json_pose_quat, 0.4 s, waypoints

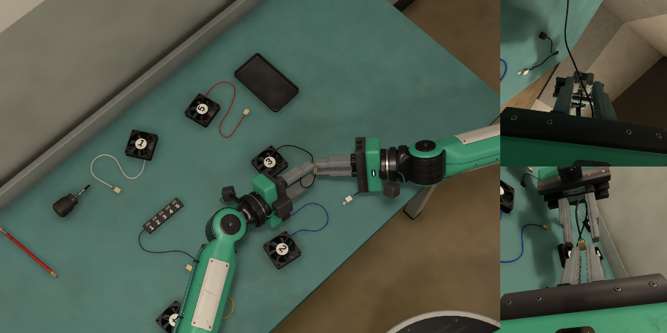R 587 134 102, 48 86 -17, 45 -7 89, 9. L 583 165 107, 19 -97 -18, 44 -8 89, 27. Base. Camera 143 454 1489, 34 -13 -93, -44 -90 -4
{"right": {"position": [0.587, 0.134, 0.102], "rotation": [0.019, 0.350, 0.681, 0.643], "gripper": 0.009}, "left": {"position": [0.583, 0.165, 0.107], "rotation": [0.637, 0.729, 0.237, -0.074], "gripper": 0.027}, "base": [0.000, 0.000, 0.000]}

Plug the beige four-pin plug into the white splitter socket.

{"right": {"rotation": [0.020, 0.350, 0.681, 0.643], "gripper": 0.000}, "left": {"position": [0.585, 0.161, 0.106], "rotation": [0.637, 0.730, 0.234, -0.071], "gripper": 0.021}}
